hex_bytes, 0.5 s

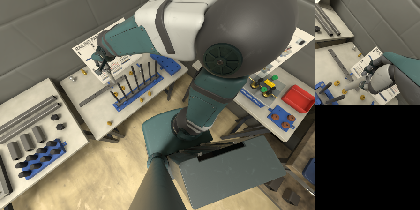R -256 479 376, -1 100 2, -81 -2 58, 12, tips 15 33 124, 24 59 125, 6 61 125. Base. Camera 814, 0 93 36, 100 0 0

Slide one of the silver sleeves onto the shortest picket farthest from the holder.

97A77478B846816748FFF800800800800800800800800800800800800
